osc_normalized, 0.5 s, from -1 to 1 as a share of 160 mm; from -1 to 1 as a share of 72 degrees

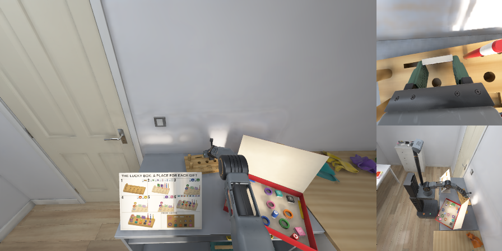R 764 11 72, 64 10 -77, 16 -99 0, 54. Base. Camera 30 167 808, 85 1 -53, 1 -100 0

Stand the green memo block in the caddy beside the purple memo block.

[-0.003, -0.003, 0.086, -0.001, 0.001, 0.004, -0.47, 0.000, 0.000, 0.000]
